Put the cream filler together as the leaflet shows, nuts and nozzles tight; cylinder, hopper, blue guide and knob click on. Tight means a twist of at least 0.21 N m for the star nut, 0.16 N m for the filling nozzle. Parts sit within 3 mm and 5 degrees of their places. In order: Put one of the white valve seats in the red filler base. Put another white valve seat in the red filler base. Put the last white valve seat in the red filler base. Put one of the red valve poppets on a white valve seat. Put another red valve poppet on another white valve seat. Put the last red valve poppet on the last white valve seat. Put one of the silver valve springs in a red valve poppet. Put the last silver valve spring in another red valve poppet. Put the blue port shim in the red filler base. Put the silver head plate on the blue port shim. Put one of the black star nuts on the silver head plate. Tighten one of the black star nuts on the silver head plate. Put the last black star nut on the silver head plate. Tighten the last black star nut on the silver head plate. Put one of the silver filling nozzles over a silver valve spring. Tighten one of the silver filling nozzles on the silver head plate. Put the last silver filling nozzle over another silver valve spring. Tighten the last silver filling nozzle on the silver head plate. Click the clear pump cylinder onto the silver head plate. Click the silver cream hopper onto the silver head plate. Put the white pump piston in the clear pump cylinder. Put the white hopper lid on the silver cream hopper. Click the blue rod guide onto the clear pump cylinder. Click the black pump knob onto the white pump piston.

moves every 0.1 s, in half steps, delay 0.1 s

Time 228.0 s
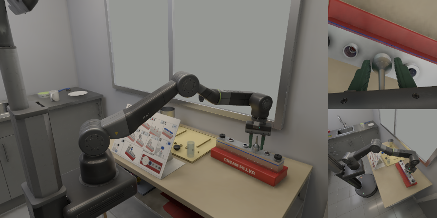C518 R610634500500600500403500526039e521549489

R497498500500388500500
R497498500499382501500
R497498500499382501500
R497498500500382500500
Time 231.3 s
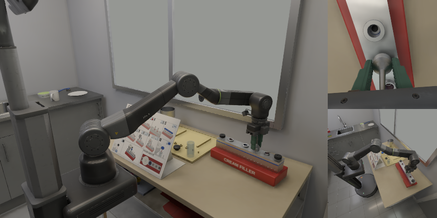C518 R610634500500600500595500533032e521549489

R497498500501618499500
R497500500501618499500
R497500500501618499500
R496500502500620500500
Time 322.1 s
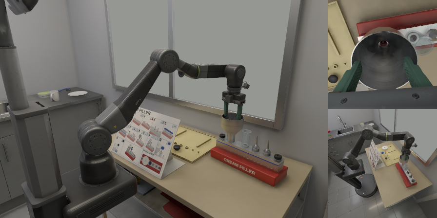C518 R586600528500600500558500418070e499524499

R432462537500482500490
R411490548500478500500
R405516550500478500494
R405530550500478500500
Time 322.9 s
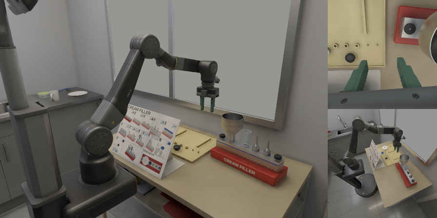C518 R552601547501600500580499440043e476509504

R405530550500476500495
R406530549500476500500
R406532549500476503495
R408530550500476503500
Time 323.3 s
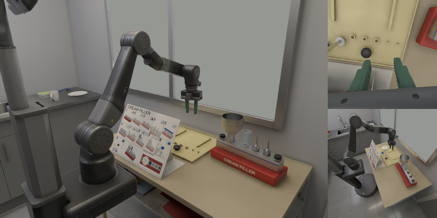C518 R532608558501600500589499455033e466506508

R408530550500478500494
R406532549500478500500
R409536546501478501500
R425550539501480501500
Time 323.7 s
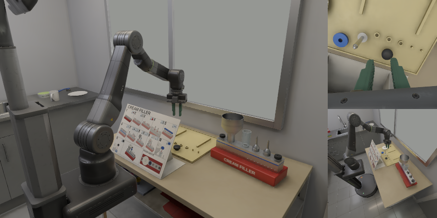C518 R513615569501600499596499471027e458506513

R444562530500486500500
R469556515500492500500
R487538505501496501497
R497518497
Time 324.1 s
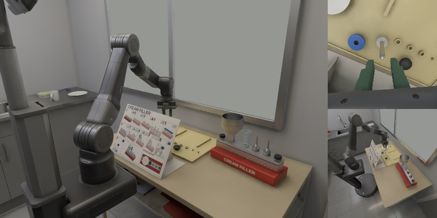C518 R503627575501600499598499480027e457510520

hold
hold
hold
hold
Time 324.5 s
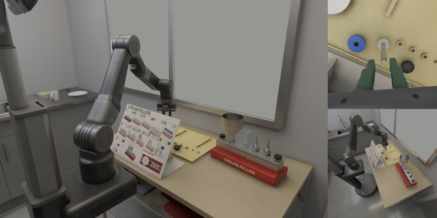C518 R503629575500600500598500480024e457510520

hold
hold
R500498497
R501498496
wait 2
R500498497
hold
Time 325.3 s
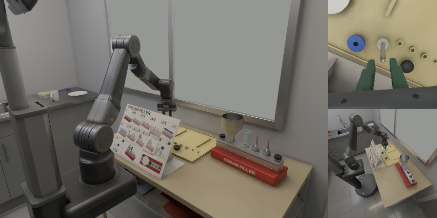C518 R503629574500600500598500480024e457510520

R500500497
R500514497
R503530497
R503544497
R500548497
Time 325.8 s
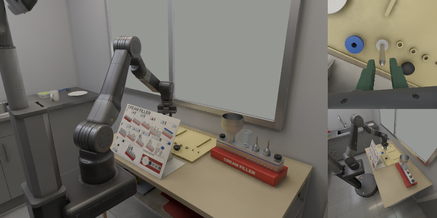C518 R503635574500600499598500480024e459513523

R499544499
R499534499
R500518497
hold
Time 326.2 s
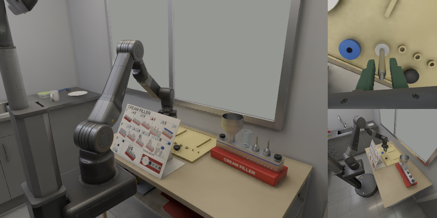C518 R503642574500600499598500480024e461516526

hold
R499498499501500499476
hold
hold
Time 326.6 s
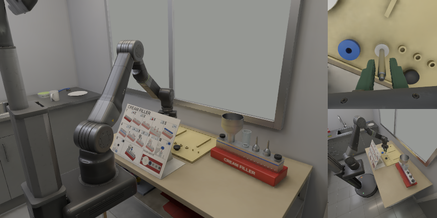C518 R503642574501600500598499480015e461516526

hold
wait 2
R500482497
R500460497
R500428497
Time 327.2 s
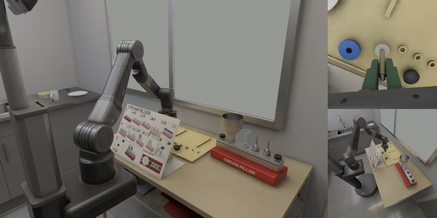C518 R503640574500600500598500480011e460514524

R500404497
R503390494
R508390491
R524394484499498501500
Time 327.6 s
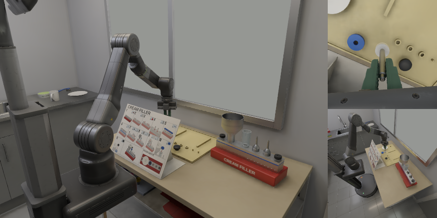C518 R504620574501600500598499480011e455506514

R539400474500496500500
R556414462500496500500
R568430452500494500500
R581446447500492500500
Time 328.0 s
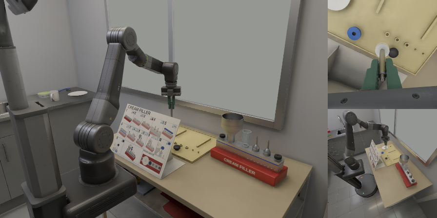C518 R513600568500600500598500483011e457501505

R586458444500492500500
R588464440499492499500
R588464440499492499500
R588464440500492500500
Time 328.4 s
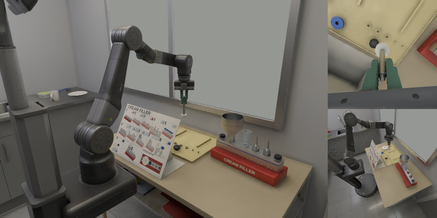C518 R532591556500600500599500489011e464502501

R588466440500492500500
R588466440501494499500
R588464443500494497500
R588464443499492499500
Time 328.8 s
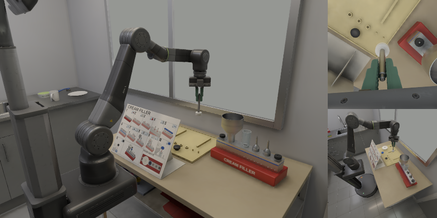C518 R551584543500600500600500494011e474505498

R588464443500492500500
R586466441500492500500
R585466440499492499500
R586466441499492499500
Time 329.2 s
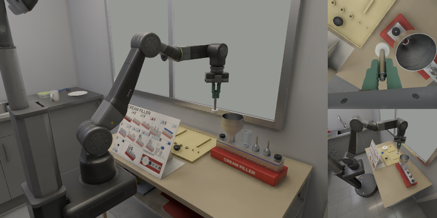C518 R570577531500600500600500500011e486511496

R588466443501492499500
R589476441501492499500
R586494441500492500500
R574530449499494499500
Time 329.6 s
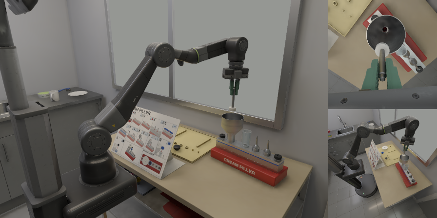C518 R589571518500600500600500506011e503525494

R560564460499496499500
R533582477
R512586490500498500500
R499566499
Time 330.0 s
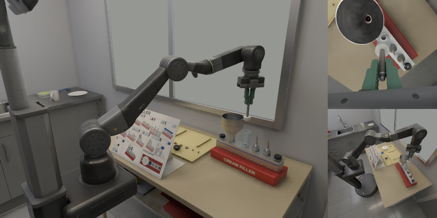C518 R601586511500600500600500509011e510533492

R497540500
R497516500
R497504500
hold
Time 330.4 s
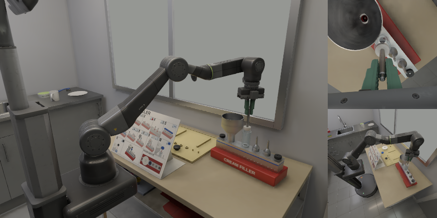C518 R601594510500600500600500510011e510533492

hold
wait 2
R493496502
hold
R494496503
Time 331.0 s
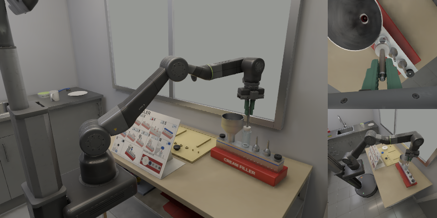C518 R601594511500600500600500510011e510532492

hold
hold
hold
R497502497501500499500
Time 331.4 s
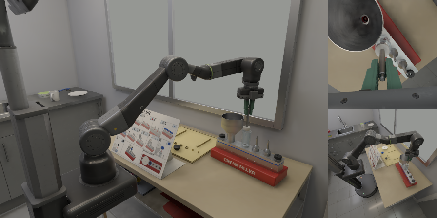C518 R601594511500600500600500510011e510533493

R498508496
R500508497
R499506499
R496502502
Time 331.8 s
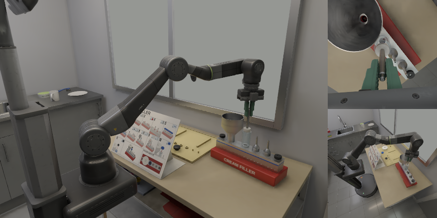C518 R601596510500600500600500510011e510533492

hold
hold
R494498497
R496498496
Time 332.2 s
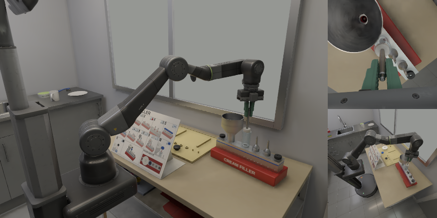C518 R601596510500600500600500510011e509532492

R498496496
R501498499
R501498501
R499498504
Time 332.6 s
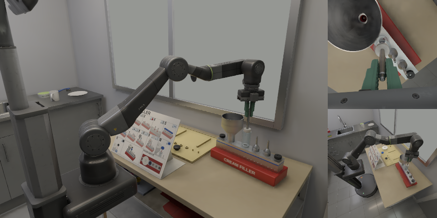C518 R601596510500600500600500510011e510533492

R494498506
R492498503
R492498500
R494500497
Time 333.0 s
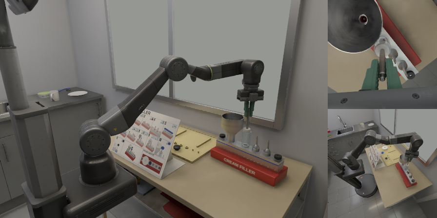C518 R601596511501600500600499510011e509532492

R497500497
R499500499
hold
hold
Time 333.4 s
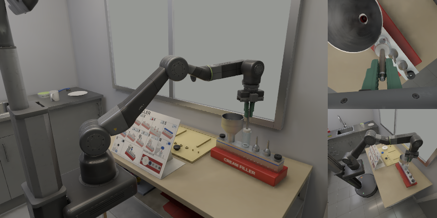C518 R601597510500600500600500510011e510533492

hold
R497510500
R497524500
R497534500
R497536500
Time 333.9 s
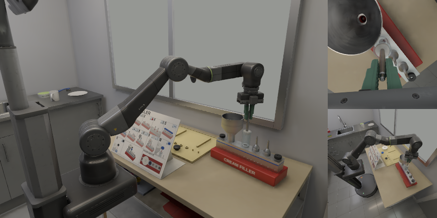C518 R601601510500600500600500510011e510533492

R497538500
R496540499
R496538499
R497534500
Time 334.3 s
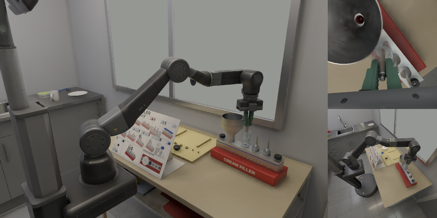C518 R601610510500600500600500510011e511535493

R497524500
R496514502500500500513
R496504502
R497500500
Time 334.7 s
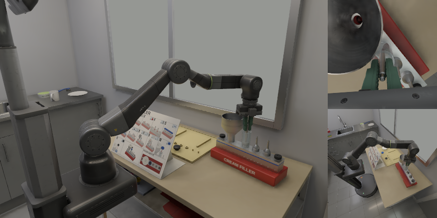C518 R601614510500600500600500510011e512536493

hold
hold
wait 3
R497480500
R497460500
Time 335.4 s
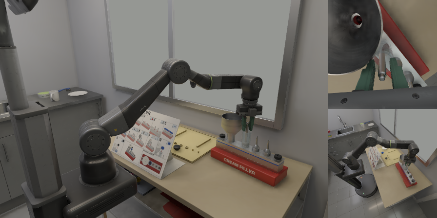C518 R601614510500600500600500510024e512535493

R494442500
R494432500
R490416504
R482408513
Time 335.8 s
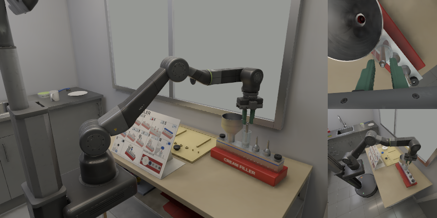C518 R601602510500600500600500510024e509532492

R460418534499502499500
R438444554500506500500
R422480567500506500500
R417514570500506500503
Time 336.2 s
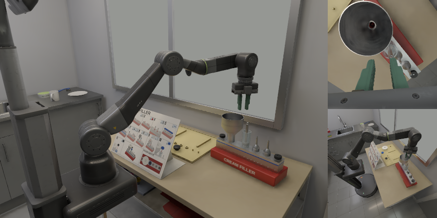C518 R592587519501600500600499507024e500523495

R415534571500506500500
R417538570500506500500
R418540569500506500500
R418540569500506500500
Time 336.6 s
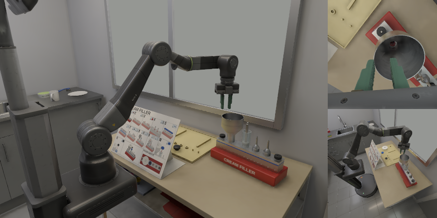C518 R574594534501600500600499503027e488515501

R417542570501508501500
R417540570501506501500
R418540569500506500500
R420540570500506500503
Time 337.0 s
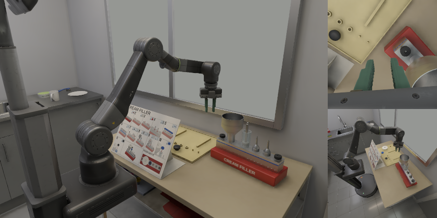C518 R557604549501600500600499498027e480513507

R420540570500506500500
R420540567500506500500
R420540567501506501500
R420540570501506501504
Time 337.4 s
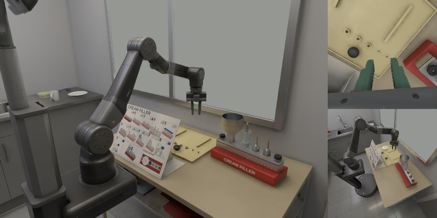C518 R540613564501600499600499493030e473513514

R420542570500506500500
R418542569500508500500
R420540567503506500500
R420540567503506500500
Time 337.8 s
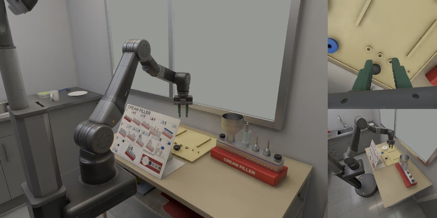C518 R523622580501600499599499488031e466517524

R420540567500506500500
R421540568500506500503
R421542568501506501500
R420540567501506501500
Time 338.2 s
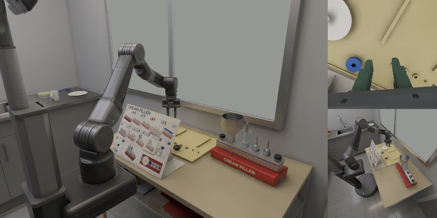C518 R506631595501600499599499483031e459522534

R420540567501506501500
R421540566500506500500
R427542563501506499500
R438544554503506500500
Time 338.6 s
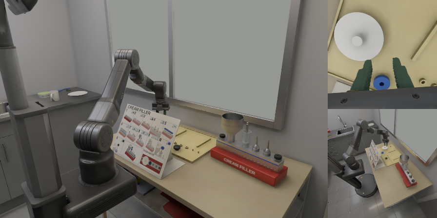C518 R489640610501600499598499479034e451531544

R461542532
R483534512
R496518502
hold
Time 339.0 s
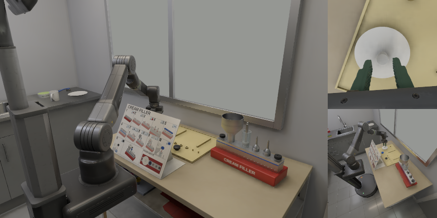C518 R482649616501600500597499477034e449536548

hold
hold
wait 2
R504498496
R506498494
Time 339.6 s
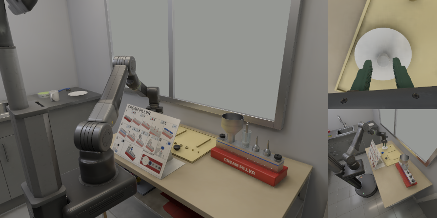C518 R482649616501600500597499477034e449536548

hold
hold
R500500497
R497512497
R497526497
